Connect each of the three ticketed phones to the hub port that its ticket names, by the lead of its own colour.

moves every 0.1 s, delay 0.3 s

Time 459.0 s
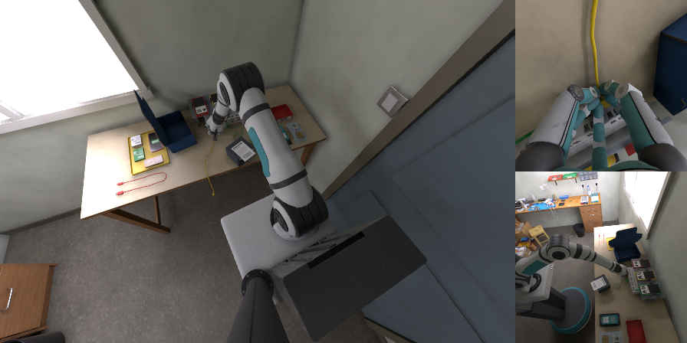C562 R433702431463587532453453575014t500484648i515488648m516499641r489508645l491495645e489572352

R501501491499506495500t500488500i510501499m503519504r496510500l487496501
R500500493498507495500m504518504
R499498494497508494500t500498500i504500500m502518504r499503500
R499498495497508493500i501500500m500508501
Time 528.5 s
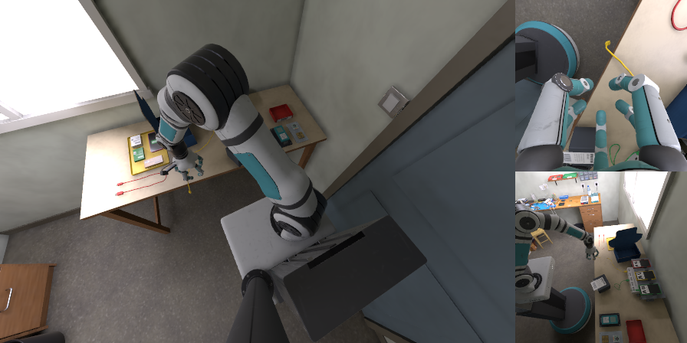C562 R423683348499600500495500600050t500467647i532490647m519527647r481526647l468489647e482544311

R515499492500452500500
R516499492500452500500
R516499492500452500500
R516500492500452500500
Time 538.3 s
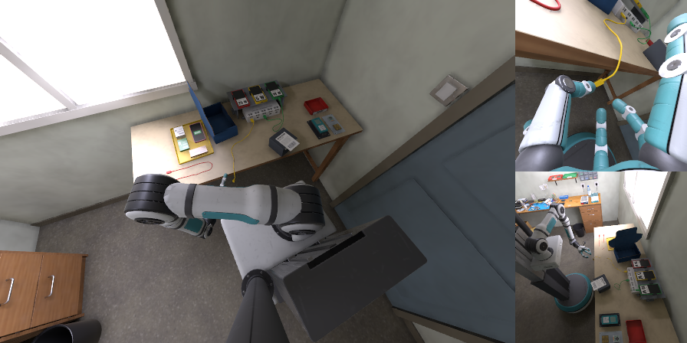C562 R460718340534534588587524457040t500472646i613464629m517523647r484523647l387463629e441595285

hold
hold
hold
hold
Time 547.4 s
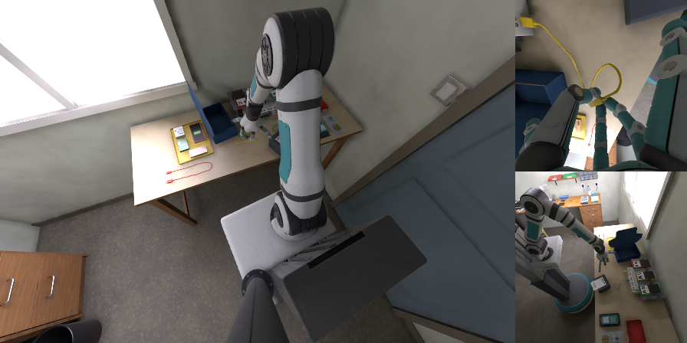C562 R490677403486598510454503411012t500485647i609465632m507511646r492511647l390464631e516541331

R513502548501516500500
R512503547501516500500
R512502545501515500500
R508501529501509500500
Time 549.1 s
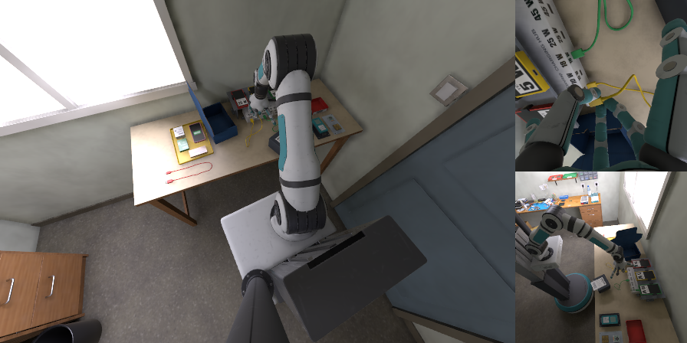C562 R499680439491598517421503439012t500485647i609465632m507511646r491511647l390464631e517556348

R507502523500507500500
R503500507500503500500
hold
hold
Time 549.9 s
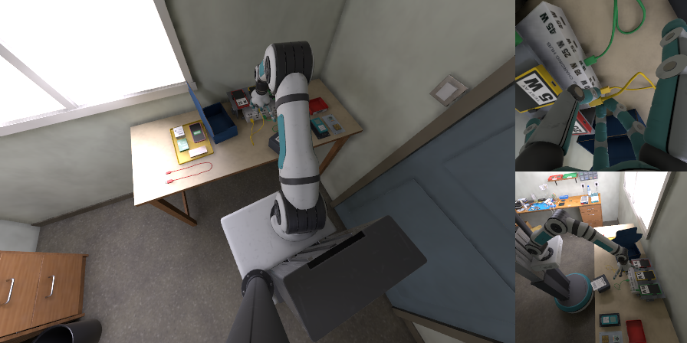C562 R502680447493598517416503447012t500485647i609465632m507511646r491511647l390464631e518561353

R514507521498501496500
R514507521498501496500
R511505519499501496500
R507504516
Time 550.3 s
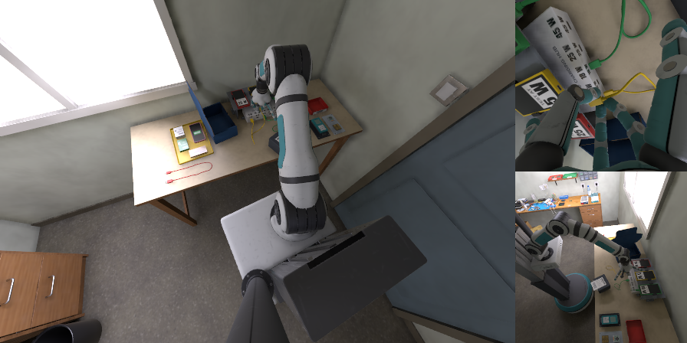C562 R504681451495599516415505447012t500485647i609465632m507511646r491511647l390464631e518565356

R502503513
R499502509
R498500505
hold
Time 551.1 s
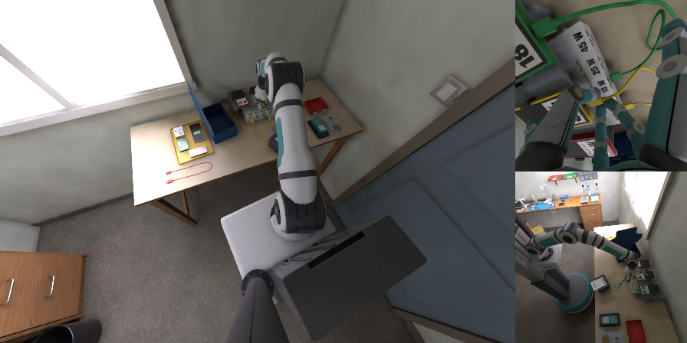C562 R508685463500599514415508448012t500485647i609465632m507511646r491511647l390464631e518578362

R500498500502501498500
R499498500502501497500
R500498501502501498500
R500498500501501499500
hold
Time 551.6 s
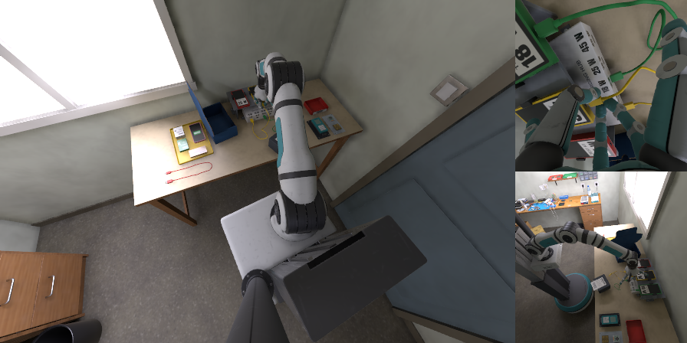C562 R508685463502599516415510449012t500485647i609465632m507511646r491511647l390464631e517577362

hold
hold
hold
R501499500
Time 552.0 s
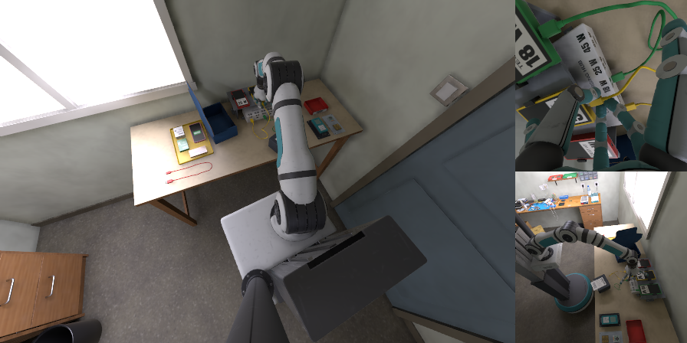C562 R508684463504598517414512450012t500485647i609465632m508511646r492511647l390464631e517577362

R501500500
hold
R500499501
hold
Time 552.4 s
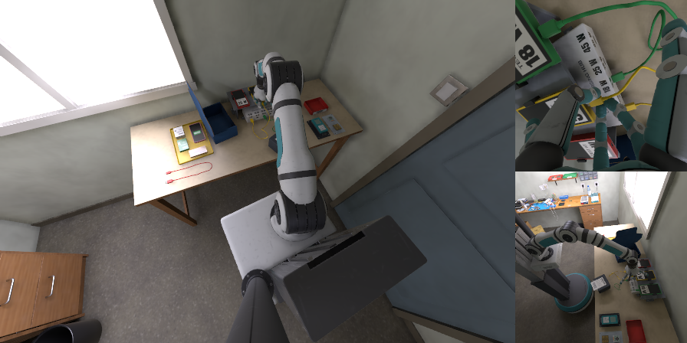C562 R508684463504598517414512450012t500485647i609465632m508511646r492511647l390464631e517577362

R500499501
hold
hold
hold
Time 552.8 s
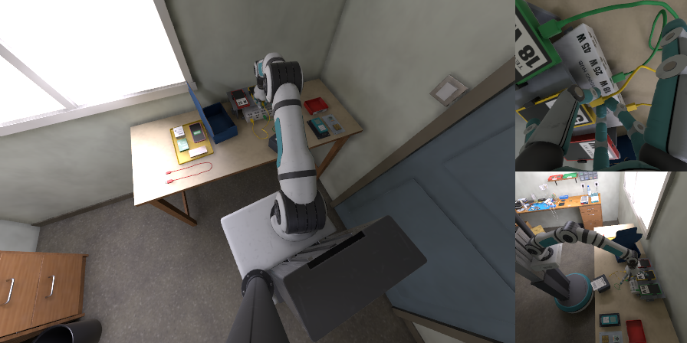C562 R508685464504598517414512450012t500485647i609465632m508511647r492511647l390464631e517578362

R500498499
R501498498
R502498498
R502499498
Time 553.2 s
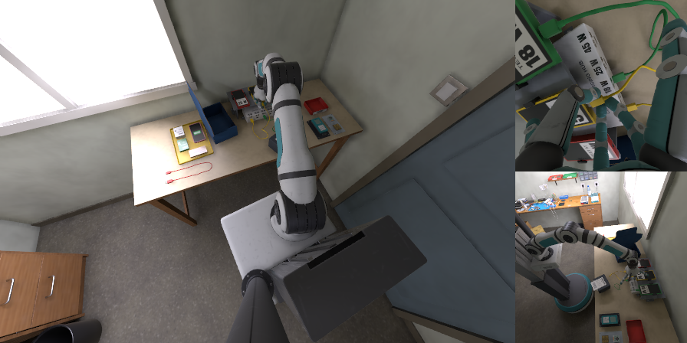C562 R508685464504598517414512450012t500486647i609465632m509511647r492512647l390464631e517578362

Rt500502499
R501499498r500499500
Rt500503498i501499500m498498499r502499499
Rt500507496i499500501m496495497r504496497l502501502
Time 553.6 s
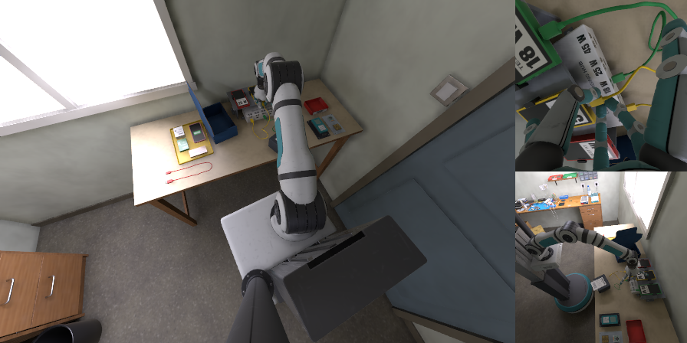C562 R508685463504598517414512450012t500486647i609465632m508511647r492511647l390464631e517577362

Rt500511494i495501504m494492495r506492495l506502505
Rt500513492i494502505m493489493r507490493
Rt500514492i494502505m492489493r508489493l506502505
Ri494502504l506502505
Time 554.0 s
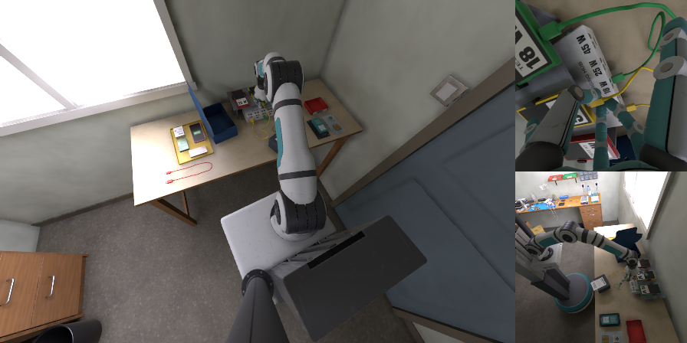C562 R508685463504598517414512450011t500487646i609464632m507511646r492511647l390465632e517577362

Rt500514492i494502504m492489493r508489493l506502504
Ri494502504m492489492l506502504
Ri493502504r507490493
Rt500513492i493502504m493490493l505501503
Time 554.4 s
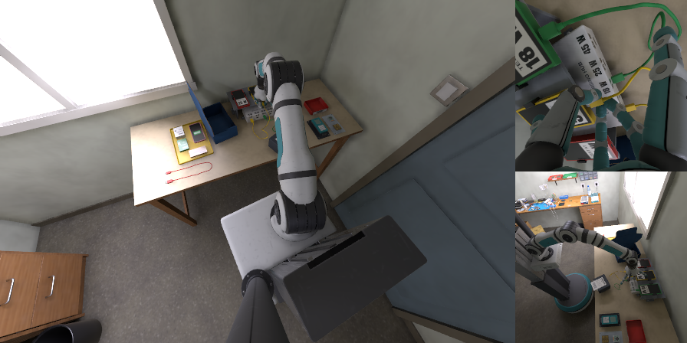C562 R508685463504598517414512450009t500488646i601467639m507510646r493510646l399467639e517577362

Rt500512493i493502504r506491494l505501503
Ri494502503m494491494
hold
Rr506492494
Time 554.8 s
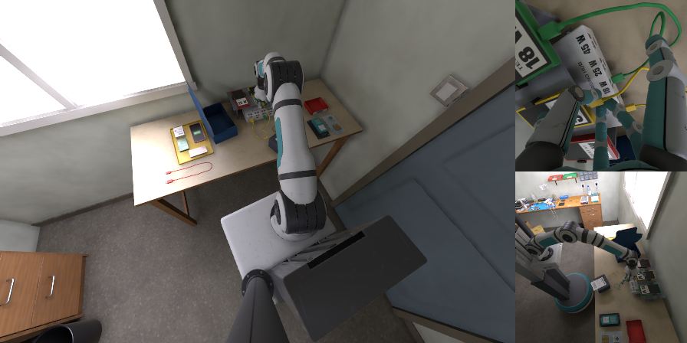C562 R508685463504598517414512450009t500487646i594469643m507510646r493510646l404469642e517577362

hold
Rt500510494m495492495r506492495
Rt500509495m495493495r505493495
R501498499m496494496r504494496
Rt500508496
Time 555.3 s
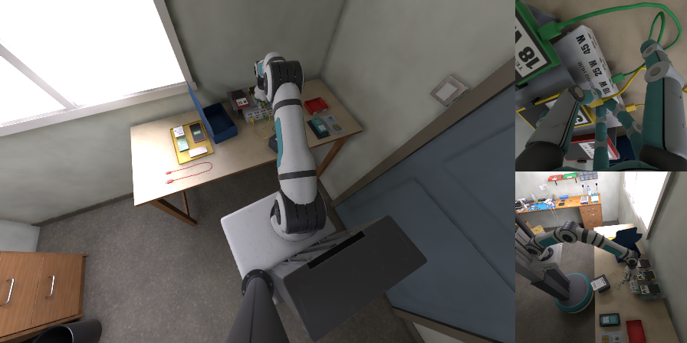C562 R508685463504598517414512450009t500487646i589471645m507510646r492510646l406469643e517577362

hold
Rm496494497r504495497
Rt500507496
Rm496495497
hold
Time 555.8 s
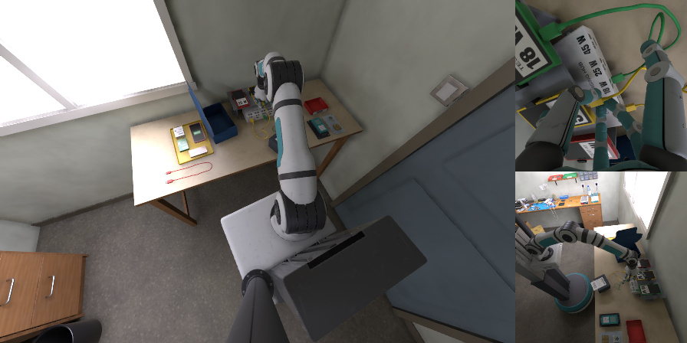C562 R509684463504598517414512450010t500487646i589471645m507510646r492510646l406469643e517577362

hold
R500499499500500501500
R500499500499500502500
R500499500499500503500t500507497m497495497
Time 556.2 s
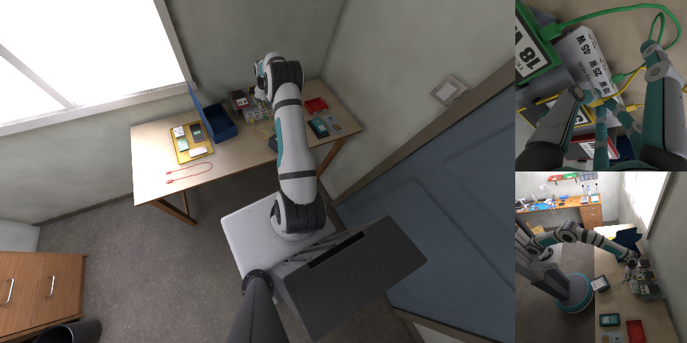C562 R509684463504598517414512450010t500487646i589471645m507510647r492511647l406469643e517577362

R500499500
R501498500500500502500
R500498500500500501500
hold
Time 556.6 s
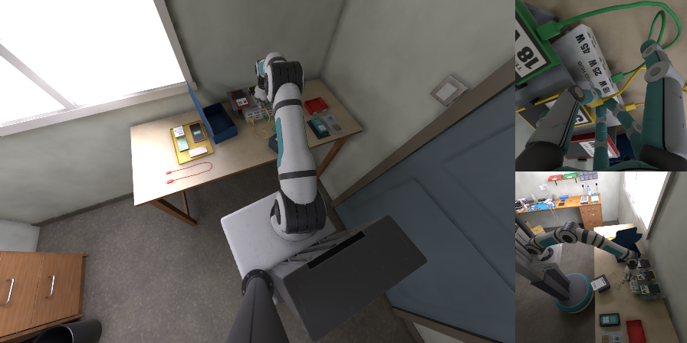C562 R508685463502599516414510450010t500487646i589471645m507510647r492511647l406469643e518577362

hold
hold
R500499499501500500500i501500500r503495497
R501499499502500501500
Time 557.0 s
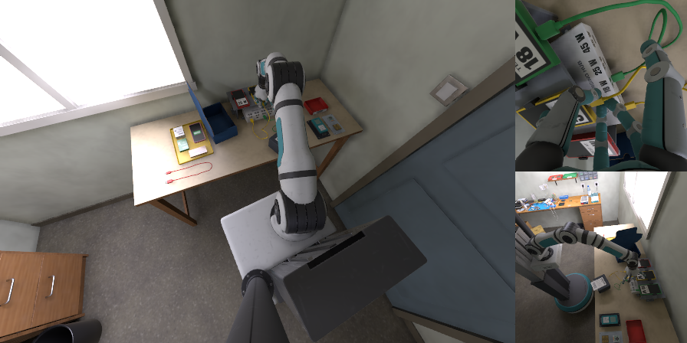C562 R508685463500599516414508450010t500487647i589471645m508510647r493511647l406469643e518578362

R501498499502500501500i501500499
R501498499502500501500i501500499l500500499
R500499499
R500499499502500500500
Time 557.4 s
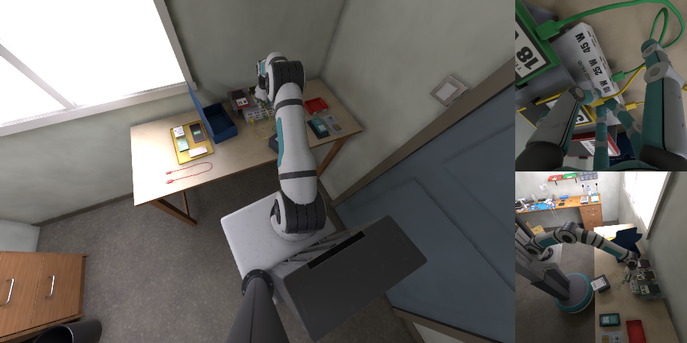C562 R508684463500598517414508450010t500487647i590471645m508510647r493511647l406469643e519576362

Rt500506497l501501501
hold
hold
hold
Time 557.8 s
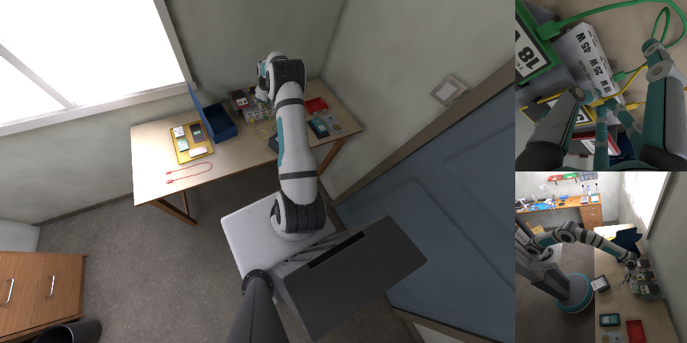C562 R508685463499598519414509450010t500487647i591471644m508510647r493511647l407470643e519576361

R501498499
R501498498i501499500l500500499
hold
R500498499
hold
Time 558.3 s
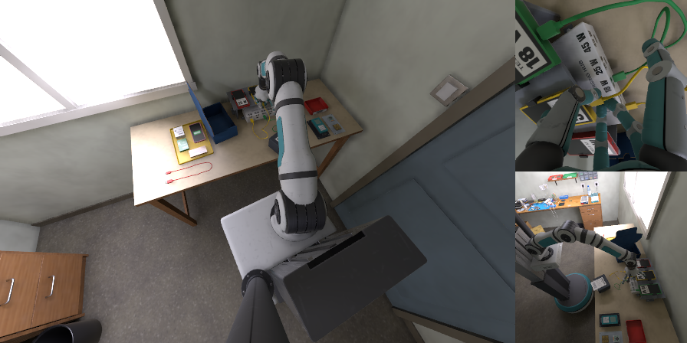C562 R508684463499598520414509450010t500487647i591471644m508510647r493511647l408470644e519575361

hold
hold
hold
hold
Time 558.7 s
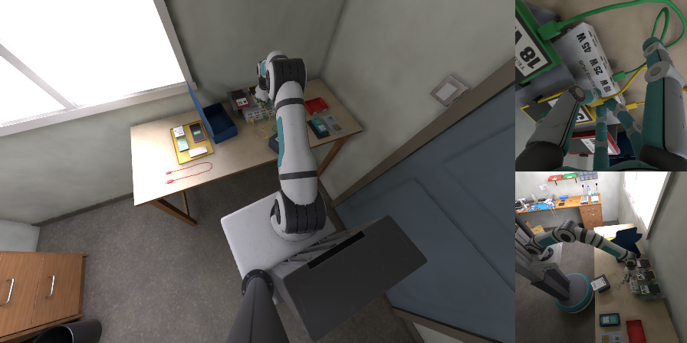C562 R508684463499598520414509450010t500487647i592470644m507510647r493511647l408470643e519575361

hold
R501500499
hold
hold
R500499499
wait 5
R500498500
hold
R500499500
hold
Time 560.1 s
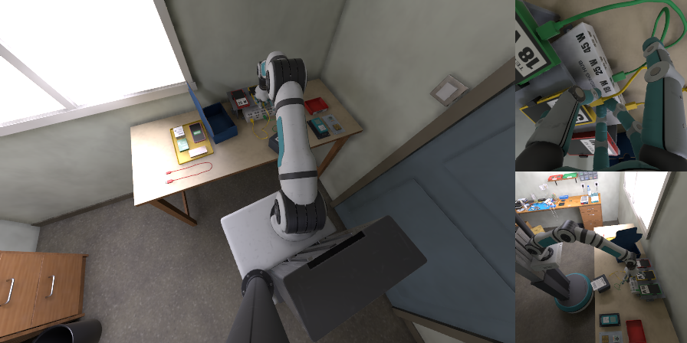C562 R508685463499598520414509450010t500487647i592470644m507510647r493511647l408470643e519575361

hold
hold
hold
hold
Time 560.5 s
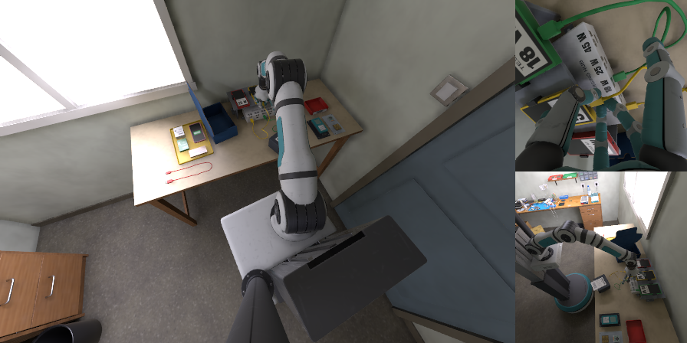C562 R508684464499598520414509450010t500487647i592470644m507510647r493511646l408470643e519575361

hold
R500499499
R500499498
R500500497
hold
R500499499
hold
R500499499
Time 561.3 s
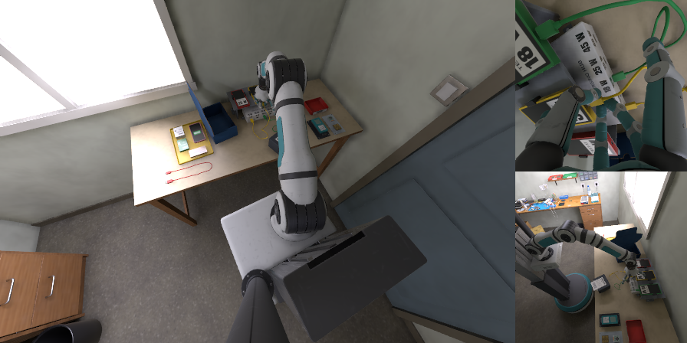C562 R508685463499598520414509450010t500487647i592470644m507510647r493511646l408470643e519575361

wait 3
R500499500
hold
R500499500
hold
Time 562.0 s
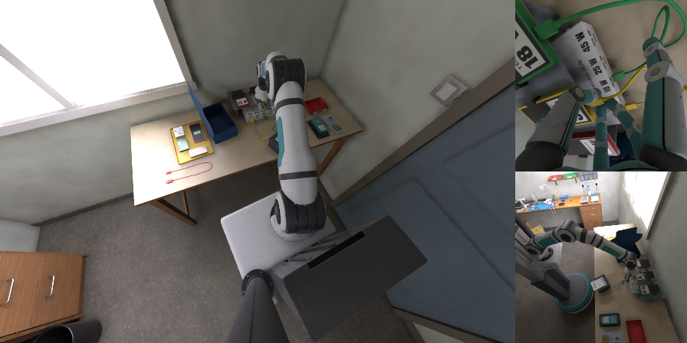C562 R508685463499598520414509450010t500487647i592470644m507510647r493511646l408470643e519575361

R500499501
hold
hold
hold
hold
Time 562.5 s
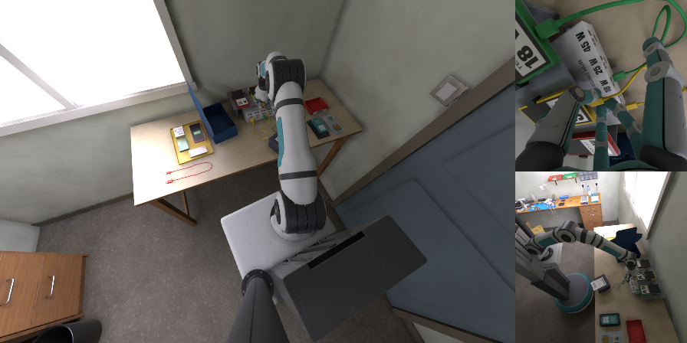C562 R508685464499598520414509450010t500487647i592470644m508510647r493511646l408470643e519576361

hold
R500498500501500501500
R500498500502500501500
R500498501502500501500
R499498501502500501500
hold
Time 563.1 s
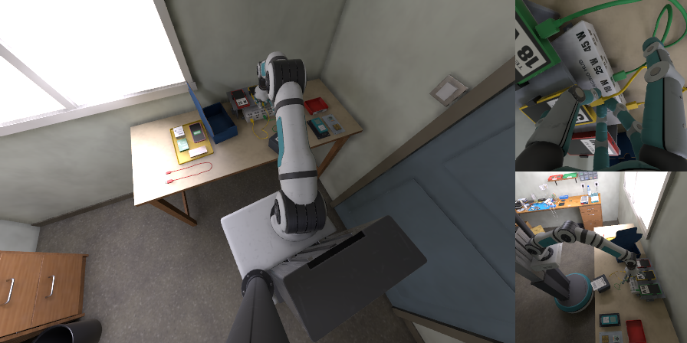C562 R508685464499598521414509450010t500487647i592470644m508510647r493511646l408470643e519575361

R499497502502500501500
R500497502503500501500
hold
Rt500507496i499501500l501500501
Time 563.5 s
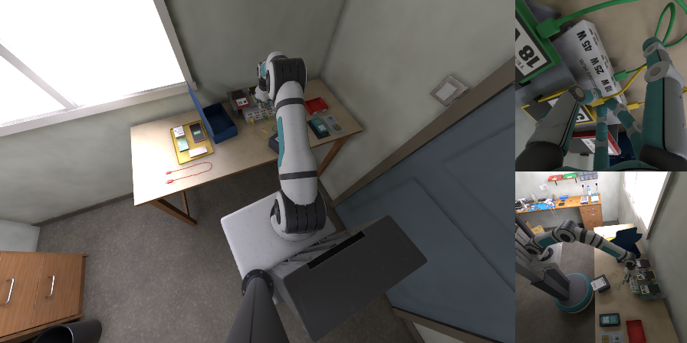C562 R508685464498597522414509450010t500487647i592470644m509510647r494511646l408470643e519575361

hold
hold
R499497502
R498497503502500501500t500508496i499500501m494494496r502494497l502500501
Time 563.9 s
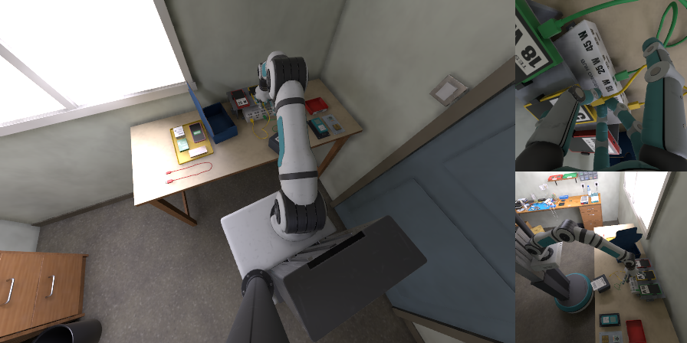C562 R508685464497597524414510450010t500487647i591470644m509510647r494511646l408470644e519574361

R498497503
R499496504502500501500r502493497
R498496504502500500500i498501501
R498496505503500500500
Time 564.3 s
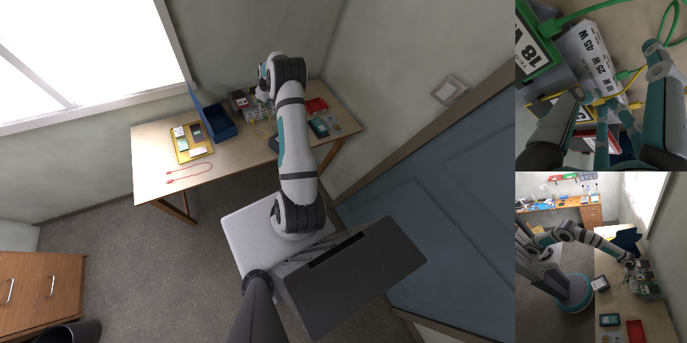C562 R508685465497597524414510451010t500487647i591470644m510510647r494511646l410470644e519574361

hold
R498496505502500501500t500506497i500500499m492495496r500495498
Ri502499499m492495496l499500499
Rt500505497i504499498r499495498l497500499
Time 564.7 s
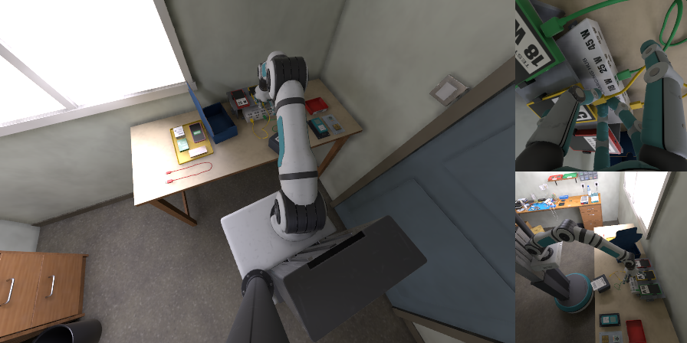C562 R508684465497596526413510451011t500487647i589471645m512510648r496511646l410470645e519573361

Ri505498498l496499498
Ri504499498m491495496r499496499l496499498
Rt500506497i503499498m490494495r499495498l497499498
Rt500507496i501500500m489493494r500494497l499500500
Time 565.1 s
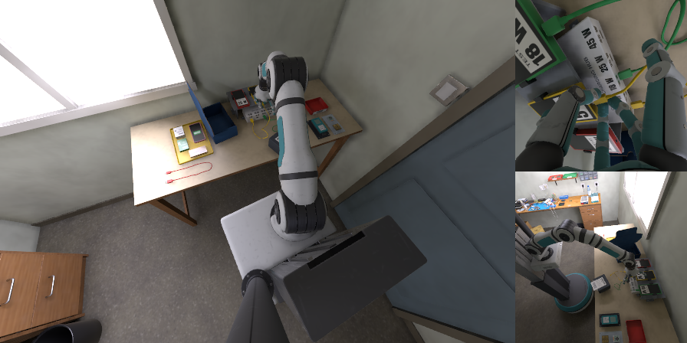C562 R507684466496596526413510451013t500487647i592470644m513511649r496512646l408470644e519574361

Ri498501501l502501501
R500497502i496501502l504501502
R500497501t500508495m488492493r501494497l504501502
R500497500t500509495i497501501m487491492r502493496l503501501
Rt500510495m486490492r503492496
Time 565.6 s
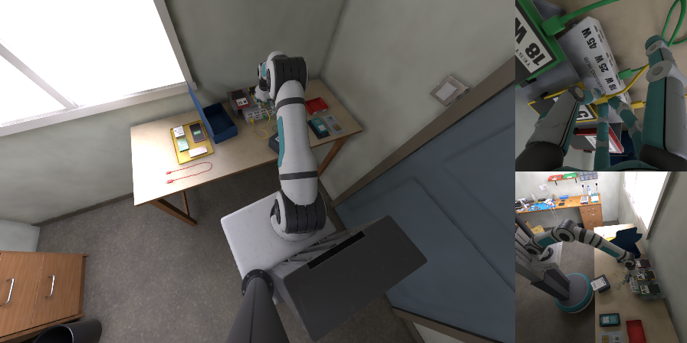C562 R507684466496596526413510451013t500487647i594470643m514511648r496512646l406470643e519574361

Rt500511494m486489492r504491495l502500501
Rt500512493i499500501m486489491
R500498501t500511494m487489492
Rt500510494m487490492r504492495
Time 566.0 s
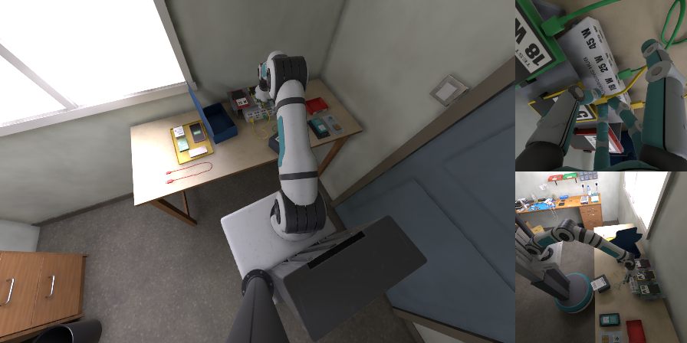C562 R507684465496596527413510451012t500487646i590471644m513511648r495511646l410471644e519573360

Rt500512494i501500500m486489491r504491495l499500500
R500497500503500501500t500518488i502500499m482484486r508486490l498500499
R500497500505500502500t500521486i501500499m481482484r509484488l499500499
R500497500506500502500m483482485
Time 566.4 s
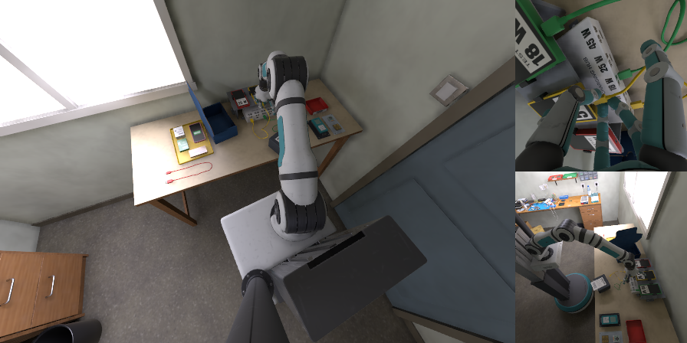C562 R508684465496596527413510451012t500487646i589471645m512511648r496511646l411471645e519573360

R500498501506500502500i499500500r508483489l501500500
R500498501506500502500r508483488
R500497500506500502500
hold
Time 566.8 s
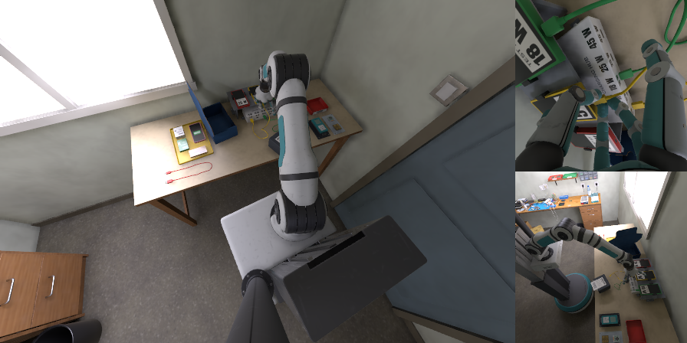C562 R507684465494594532413511452011t500488646i590471644m512511648r496511646l410471644e520570359

R500496501502500501500
hold
hold
hold
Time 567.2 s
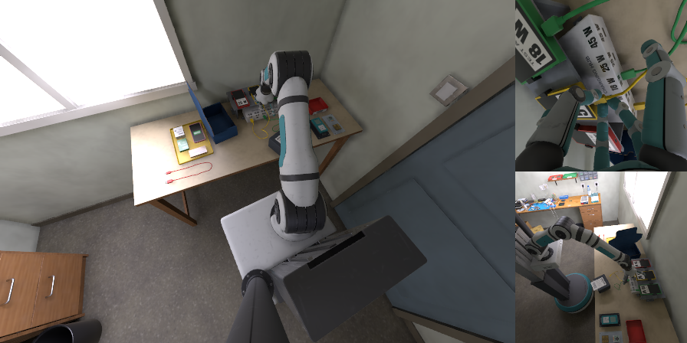C562 R507685465492593537413512452010t500488646i590471645m512510648r496511646l410471644e520568358

R500496501500500500500
R500495502498500499500
R500495502498500498500
R499495502498500499500
R499494502497500499500
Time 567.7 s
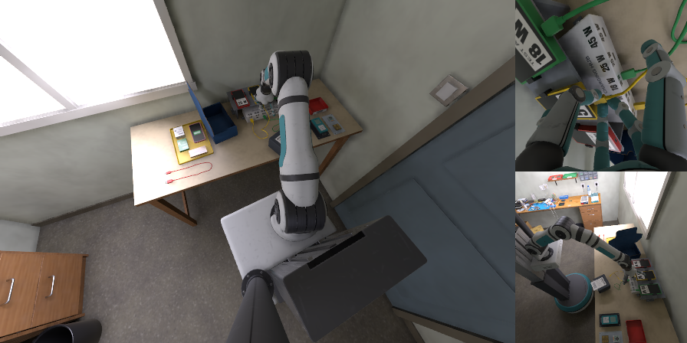C562 R508685465492593537413512452010t500488646i590471645m512510648r496511646l410471644e520568358

R500494502497500499500
hold
hold
hold
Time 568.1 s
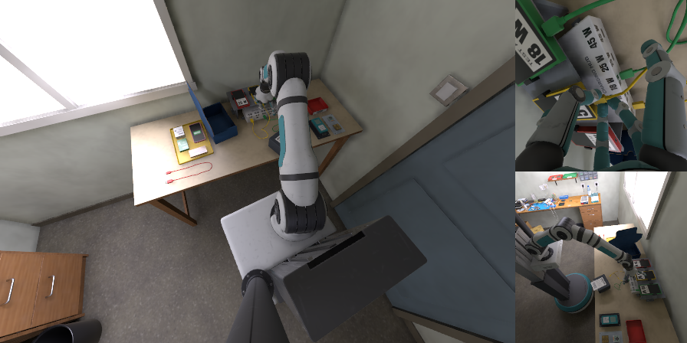C562 R508684465495595531413511451011t500488646i590471645m512510648r496511646l410471644e520571359

hold
R499495501
R499494502
R499494503
R498495504
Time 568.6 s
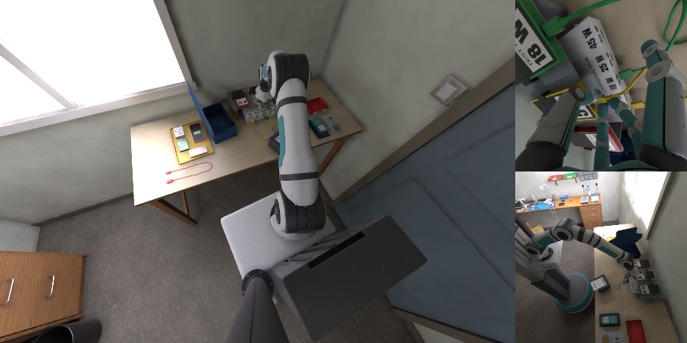C562 R508684465495595530413511451011t500488646i590471645m513510648r496511646l410471644e520571359

R498495505
R498495506
R497495506
R497495506
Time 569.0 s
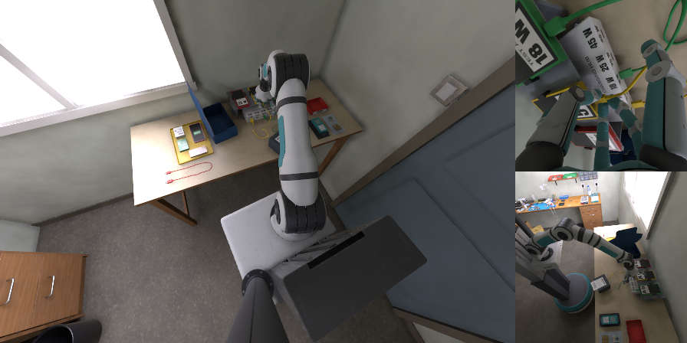C562 R507683465495595529413510451011t500488646i590471645m513510648r496511646l410471644e519571360

hold
hold
R498495505501500503500
R498496506500500505500
